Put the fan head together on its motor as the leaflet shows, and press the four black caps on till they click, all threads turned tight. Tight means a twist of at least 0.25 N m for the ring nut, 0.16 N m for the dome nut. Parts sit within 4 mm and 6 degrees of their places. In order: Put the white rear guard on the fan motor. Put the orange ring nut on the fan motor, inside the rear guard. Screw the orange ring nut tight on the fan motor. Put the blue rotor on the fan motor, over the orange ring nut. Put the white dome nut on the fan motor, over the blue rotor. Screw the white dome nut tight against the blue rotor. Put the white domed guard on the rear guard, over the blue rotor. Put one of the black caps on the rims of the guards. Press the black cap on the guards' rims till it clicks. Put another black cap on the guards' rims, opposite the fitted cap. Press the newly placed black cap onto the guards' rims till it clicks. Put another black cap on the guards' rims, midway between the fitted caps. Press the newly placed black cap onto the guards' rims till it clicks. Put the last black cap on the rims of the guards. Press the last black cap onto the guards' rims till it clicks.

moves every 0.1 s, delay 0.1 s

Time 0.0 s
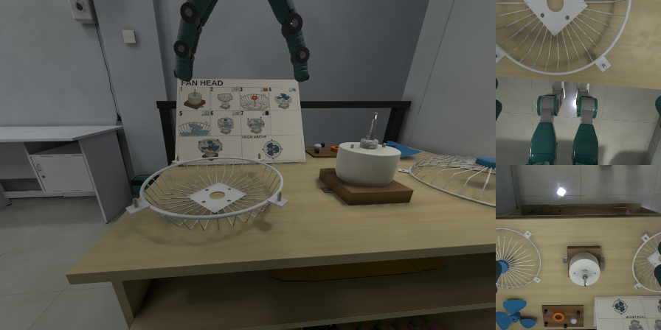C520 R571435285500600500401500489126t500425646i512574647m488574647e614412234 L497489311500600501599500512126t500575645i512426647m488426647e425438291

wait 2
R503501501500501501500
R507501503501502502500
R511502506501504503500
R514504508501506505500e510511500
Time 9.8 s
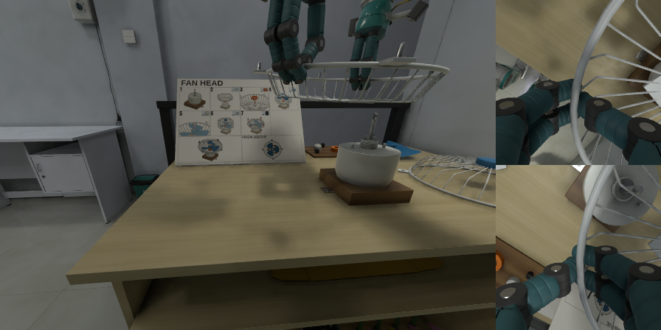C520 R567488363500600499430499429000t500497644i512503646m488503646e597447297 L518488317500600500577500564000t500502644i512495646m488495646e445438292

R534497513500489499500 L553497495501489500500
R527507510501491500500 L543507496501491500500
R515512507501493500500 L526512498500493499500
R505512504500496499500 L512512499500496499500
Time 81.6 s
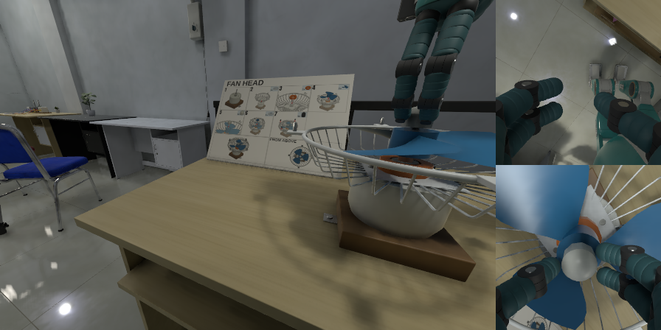C520 R551501306500600500427500431030t500476645i512523646m488523646e620448277 L427475281500600500599500512025t500522645i512479646m488479646e368438241

R499501500500443500500
R499500500500443500500i500501500
R499500500500443500500
R498500500500443500500
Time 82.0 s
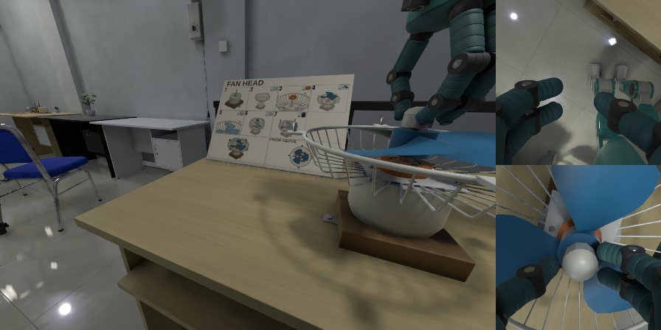C520 R551502306500600500503500400032t500475645i512523646m488524646e619449278 L427475281500600500599500512025t500522645i512479646m488479646e368438241

R499500499500443500500e499501501
R499500499500442500500
R500500499500443500500
R500500499500442500500
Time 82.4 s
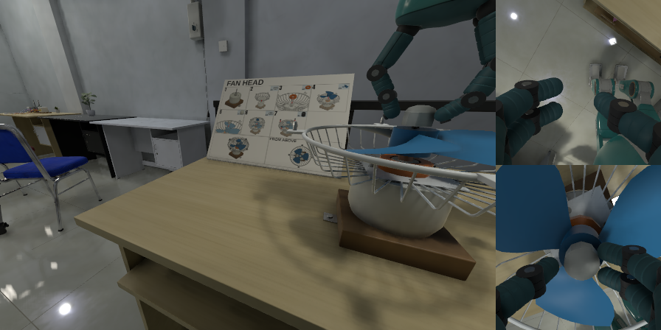C520 R550501306500600500578500437032t500475645i512524646m488524646e619449278 L427474281500600500599500512025t500522645i512479646m488479646e368438241

R500500499500443500500e500501500
R499500499500443500500
R500500499500443500500
R500500499499443500500
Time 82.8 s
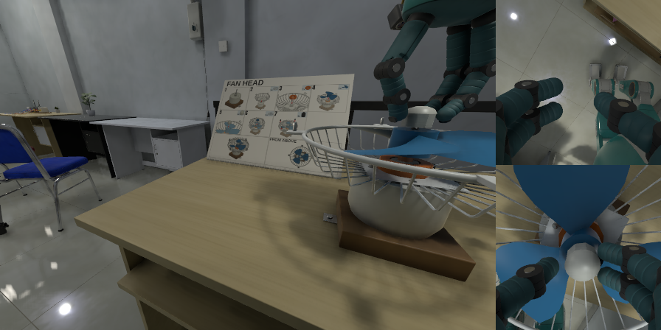C520 R550501305500600501599500516032t500475645i512524646m488524646e619451278 L427474281500600500599500512025t500522645i512479646m488479646e368438241

R501500499499443500500e501500499
R501500499500442500500
R501500499500442500500
R501500500500443500500
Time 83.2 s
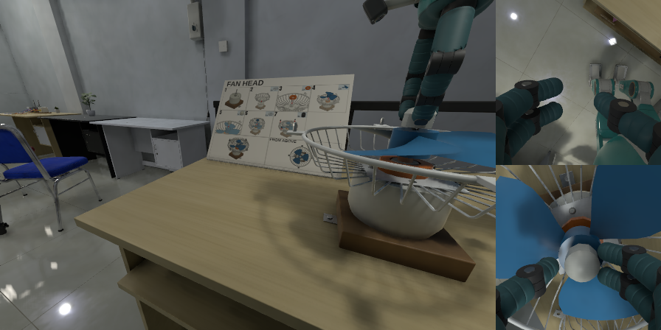C520 R551502305500600501552499585032t500475645i512524646m488524646e620452278 L427475281500600500599500512025t500522645i512479646m488479646e368438241

R501500501500443501500
R501500500500443500500e501501499
R501500500500443500500
R500500500500442500500
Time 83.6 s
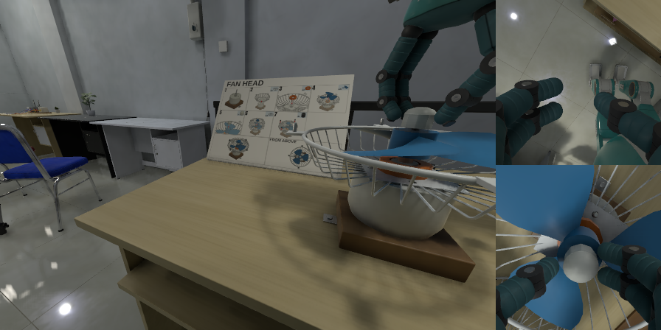C520 R551502305500600501471499596032t500475645i512524646m488524646e620454278 L427475280500600500599500512025t500522645i512479646m488479646e368439241

R501501501499442500500
R501500501500447500500t500504500i500496500m500497500e500502500
R500500501500466500500i500495500m500496500
R500500500t500504500
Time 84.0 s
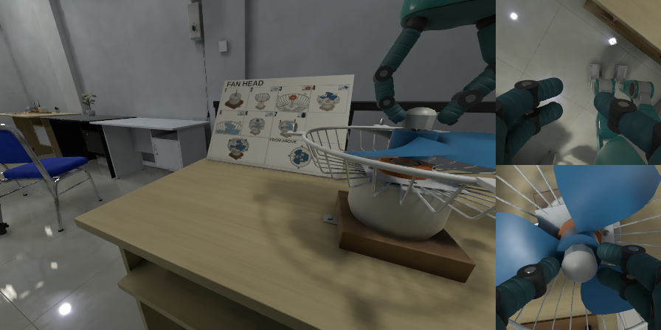C520 R551502305500600500412500547029t500477645i512522646m488523646e620455278 L427475281500600500599500512025t500522645i512479646m488479646e368438241

R500500500500498500500i500495500m500496500
Rt500499500i500495500m500496500
Rt500499500i500495500m500501500
Rt500508498i500496499m500496499
Rt500517494i500491496m500490497
R500500500500504500500t500517494i500490496
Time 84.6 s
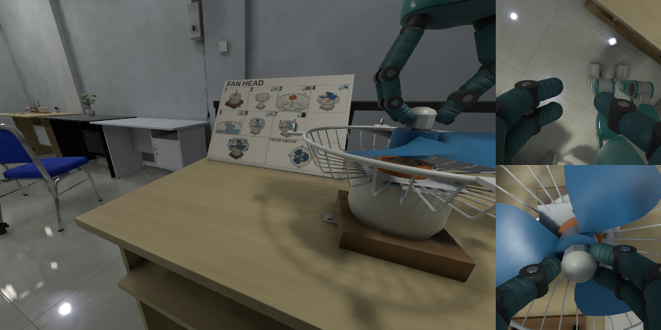C520 R551502305500600500410500543024t500478645i512517647m488520646e620455278 L427475281500600500599500512025t500522645i512479646m488479646e368438241

R500500500500524500500t500512495i500492496m500492497
R499499499500545500500t500514495i500490497m500490497
R499499499500555500500i500490496
R499499499500556500500t500514494e499494499
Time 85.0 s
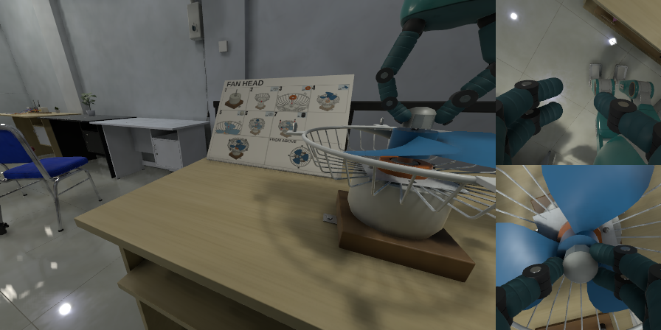C520 R551502305500600500429500571021t500480645i512517646m488519646e620455278 L427475280500600500599500512025t500522645i512479646m488479646e368438241

R499499500500557500500t500515494i500489496m500489496
R499499500500558500500
R499499500500558500500
R498499500500557500500
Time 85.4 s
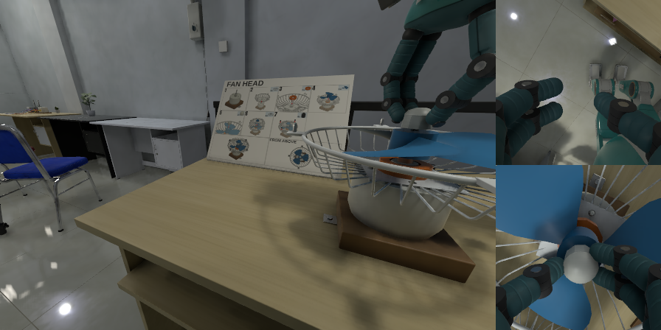C520 R551502305500600500506500600020t500481645i512517646m488519646e620453278 L427475280500600500599500512025t500522645i512479646m488479646e368439241

R498499500500557500500e499495500
R499499500500558500500t500515494i500488496m500487496
R499499500500557500500t500517493i500486495m500485495
R499499500500557500500t500519492i500485494m500484494
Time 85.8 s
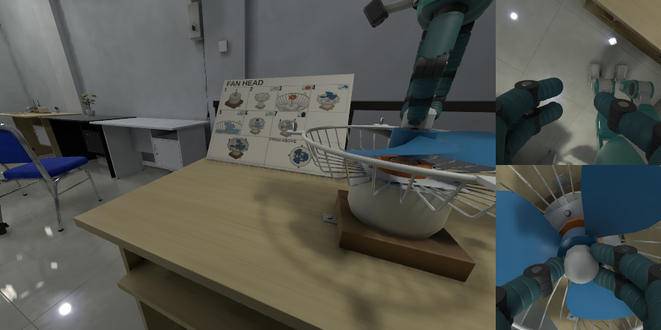C520 R551502305500600501579500561020t500481645i512517646m488519646e619452278 L427475281500600500599500512025t500522645i512479646m488479646e368438241

R499499500500557500500e498494500
R499499500500558500500t500518492
R499499500500558500500
R499499500500557500500
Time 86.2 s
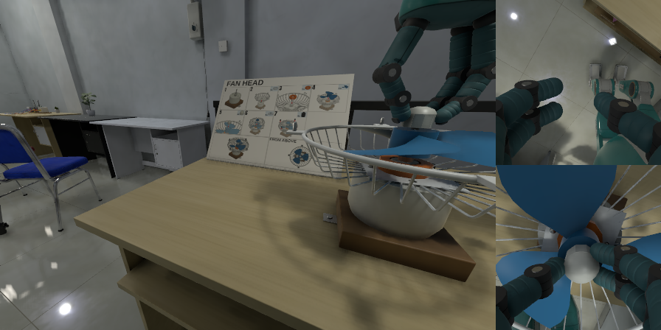C520 R551502306501600500598500481020t500482645i512517646m488519646e619450278 L427474281500600500599500512025t500522645i512479646m488479646e368438241

R499499500500557500500
R499499500500558500500
R500499500500557500500
R500499500501557500500e501494497
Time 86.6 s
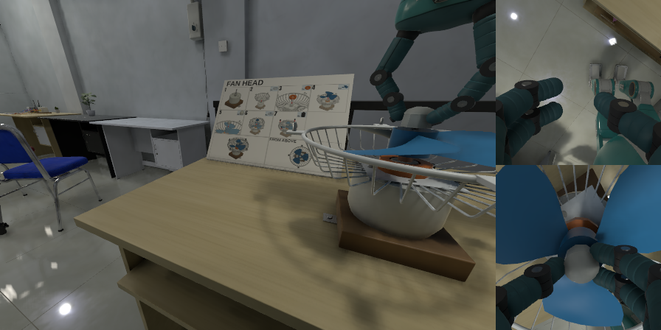C520 R551502306501600500551499414020t500482645i512517646m488519646e619450278 L427474281500600500599500512025t500522645i512479646m488479646e368438241

R499499499501558500500
R499499499501558500500
R499499500500557501500
R499499500500557501500
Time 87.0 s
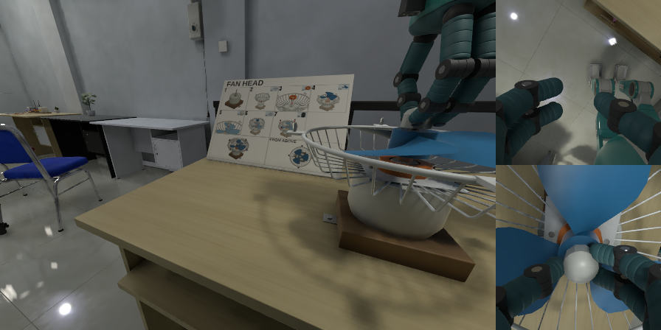C520 R551502306501600500468500405020t500481645i512517646m488518646e619448277 L427475281500600500599500512025t500522645i512479646m488479646e368438241

R499499500500557500500
R499499499500558499500e499494499
R499499499501557500500
R499499500501554500500
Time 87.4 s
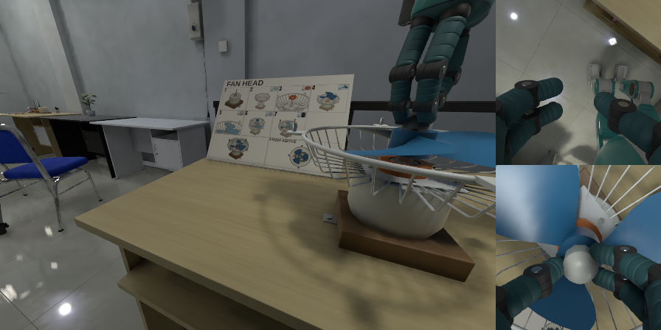C520 R551502306500600499408500461019t500481645i512517646m488518646e620447277 L427475281500600500599500512025t500522645i512479646m488479646e368439241

R499499500500534500500
R499499500500513500500
hold
hold
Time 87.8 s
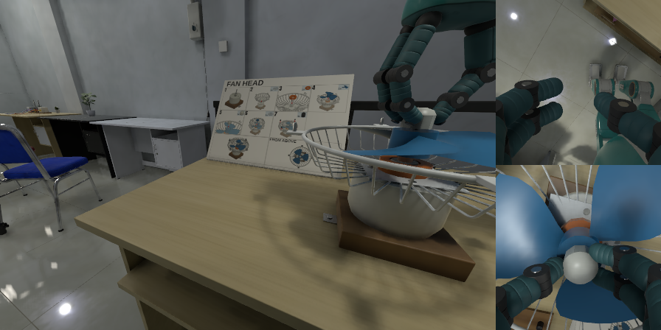C520 R551502305500600500401500512019t500481645i512516646m488518646e620447276 L427475281500600500599500512025t500522645i512479646m488479646e368438241

Rt500514494i500490496m500489496
Rt500505498i500496499m500496499
Rt500499500i500501500m500501500
R500499501t500498500i500502500m500502500
Rt500498500i500504500m500503500
Rt500498500m500503500
hold
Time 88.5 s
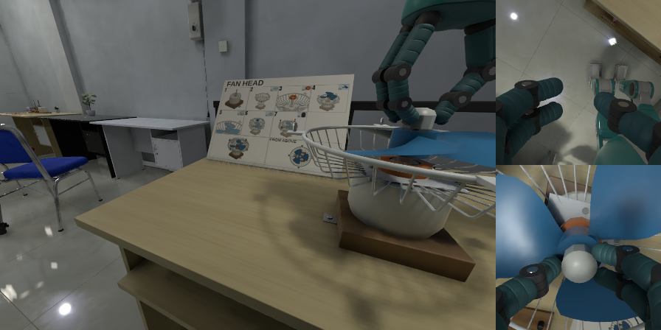C520 R551502306500600500401500512026t500477645i512520646m488521646e620447276 L427475281500600500599500512025t500522645i512479646m488479646e368438241

Rm500501500
R500500500500496500500i500502500m500501500
R500500500500476500500t500499500i500503500
R500500500500455500500m500501500
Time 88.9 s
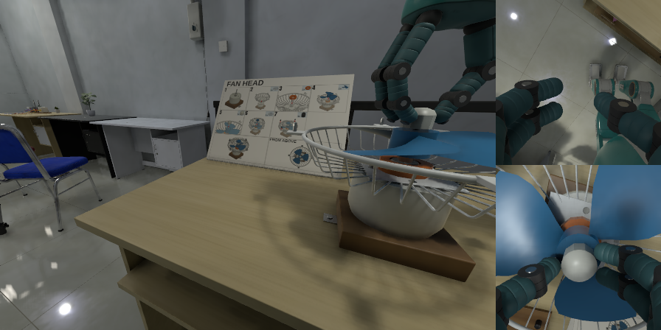C520 R551502306500600500400500505029t500476645i512521646m488522646e620447276 L427475281500600500599500512025t500522645i512479646m488479646e368438241

R500500501500445500500
R500500501500443500500e499500501
R499500501500443500500m500501500
R499500500500443500500
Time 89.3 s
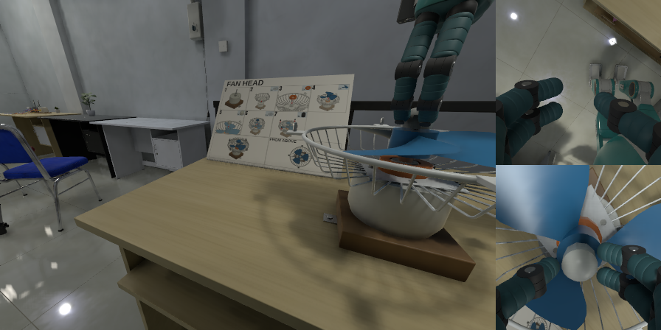C520 R551502306500600500427500432031t500475645i512524646m488523646e620448277 L427475281500600500599500512025t500522645i512479646m488479646e368438241

R499500500500442500500
R499500500500443500500
R499500500500443500500e498501502
R499500500500443500500
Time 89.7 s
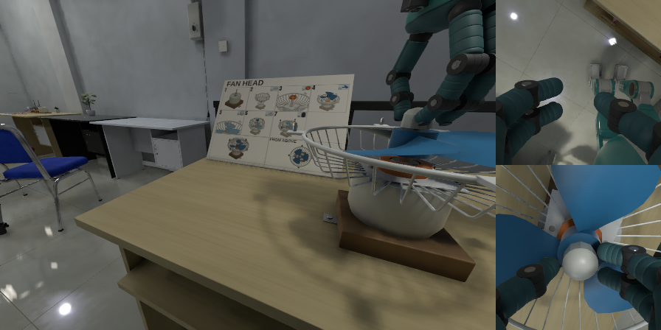C520 R551502306500600500504500400031t500475645i512524646m488524646e619449278 L427475281500600500599500512025t500522645i512479646m488479646e368438241

R499500500500443500500
R499500499500443500500
R499500499500442500500e501501500
R500500499500443500500
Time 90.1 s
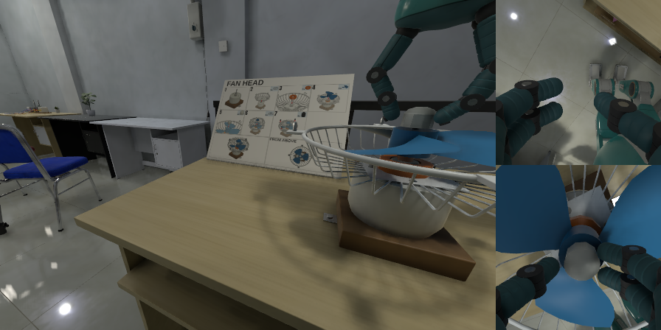C520 R550502306500600500577500436031t500475645i512524646m488524646e619450278 L427474281500600500599500512025t500522645i512479646m488479646e368438241

R500500499500443500500
R500500499500443500500
R500500499500442500500e499500500
R500500499500442500500
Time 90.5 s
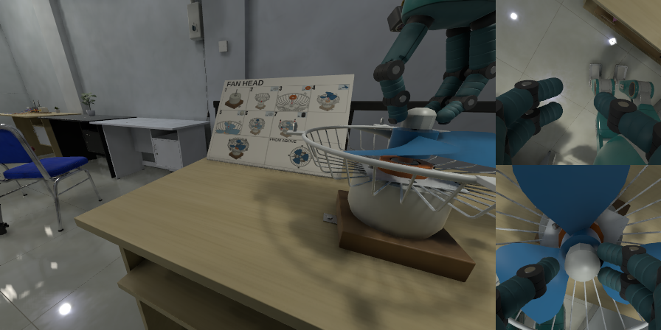C520 R550502305500600501599500516031t500475645i512524646m488524646e619451278 L427475281500600500599500512025t500522645i512479646m488479646e368438241

R500500499500443500500
R501500499499443500500
R501500499499443500500
R501500500500443500500e501501499
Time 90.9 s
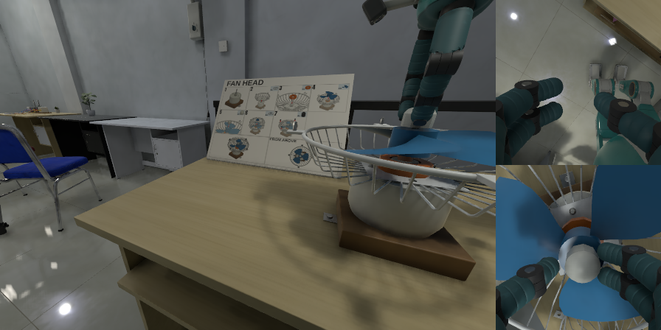C520 R551502305500600500553500585031t500475645i512524646m488524646e619452279 L427474281500600500599500512025t500522645i512479646m488479646e368438241

R501500500500442500500
R501500500500442500500
R501500500500443500500
R501500501500443500500e501503500
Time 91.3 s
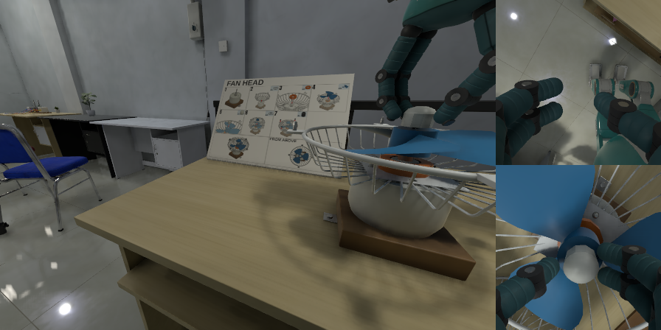C520 R551502305500600500471500596031t500475645i512524646m488524646e620453278 L427474281500600500599500512025t500522645i512479646m488479646e368438241

R501500501500443500500
R501500501499446500500t500504500i500497500m500497500
R500501500499466500500i500496500
R500500500500488500500t500505500m500496500
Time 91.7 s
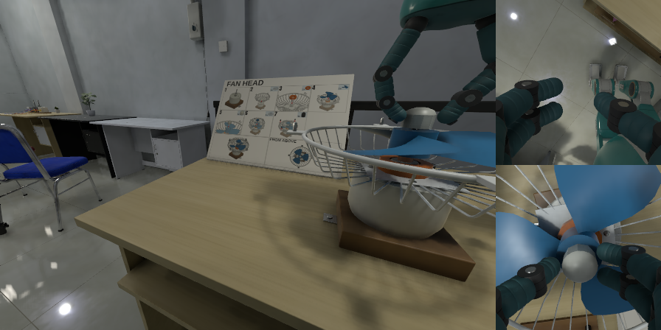C520 R551502305500600500412500547029t500477645i512522646m488523646e620455279 L427475281500600500599500512025t500522645i512479646m488479646e368438241

R500500500t500499500i500496500m500496500
Rt500499500i500496501m500496501
R500500500500500500500m500501501
R500500500i500495500m500502500
Rt500505499i500497499m500496499
Rt500513496i500491497m500490497
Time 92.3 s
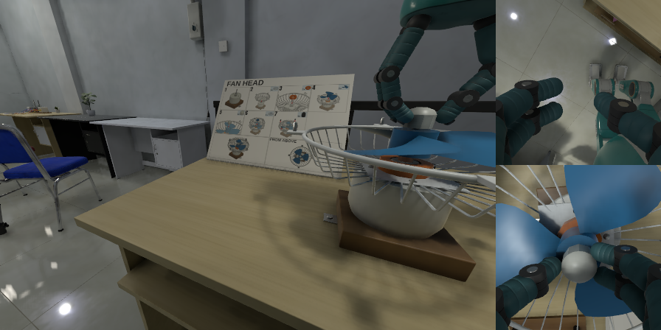C520 R551502305500600500410500543025t500477646i512518647m488521647e620455279 L427474281500600500599500512025t500522645i512479646m488479646e368438241

Ri500491496m500489497
R500500500500504500500t500513495i500489496m500490497
R500500500500523500500t500514494i500489495m500490496e501496498
R500500500500545500500t500515494i500488495m500488496
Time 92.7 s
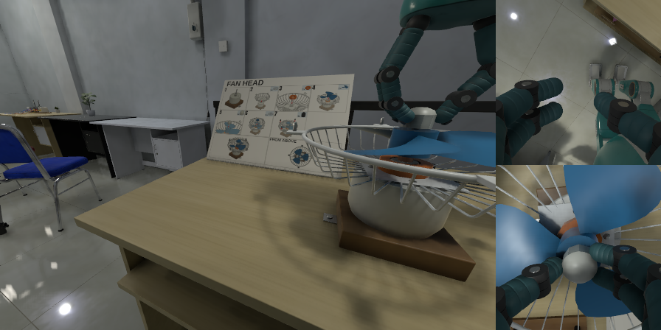C520 R551502305500600500411500545021t500479645i512517647m488518646e620455279 L427474281500600500599500512025t500522645i512479646m488479646e368438241

R499500499500555500500i500488496
R499499499500557500500t500514495
R499499499500557500500e499494499
R499500499500557500500t500516494i500487495m500486495
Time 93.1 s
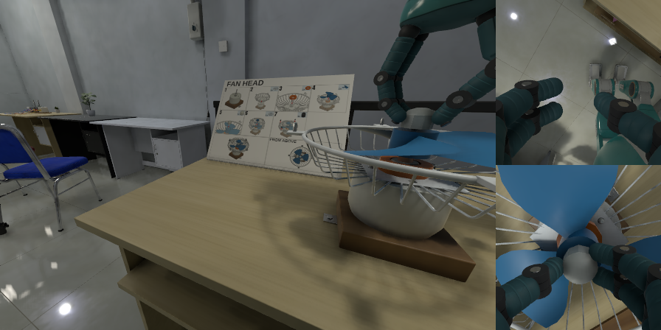C520 R551502305500600500464500593021t500480645i512517646m488518646e620454278 L427475281500600500599500512025t500522645i512479646m488479646e368438241

R499500499500557500500t500518493i500485494m500485495
R499500499500557500500t500520492i500483494m500483494
R499500499500558500500
R499500499500558500500i500483493e498495500
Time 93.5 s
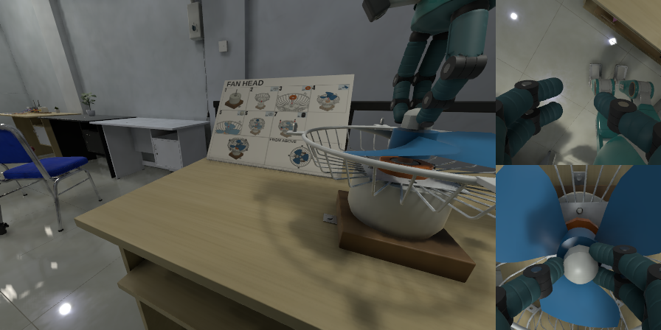C520 R551502305500600501546500589020t500481645i512517646m488519646e620453278 L427475281500600500599500512025t500522645i512479646m488479646e368438241

R499500500500557500500t500519492m500482493
R499500500499557500500
R499500500499558500500
R499500499500558500500e498495500
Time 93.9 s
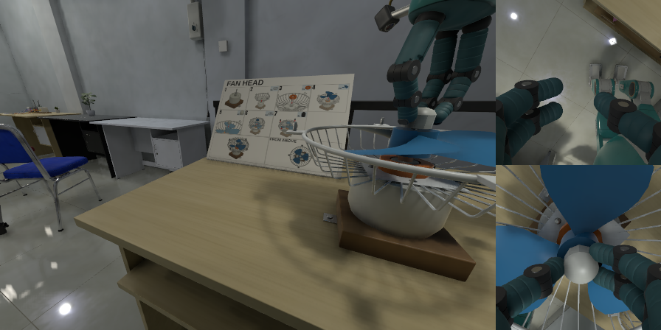C520 R551502306500600500597500524020t500481645i512517646m488519646e619451278 L427474281500600500599500512025t500522645i512479646m488479646e368438241

R499499499500557500500
R499499499500557500500
R499500500500558500500
R499500500500558500500
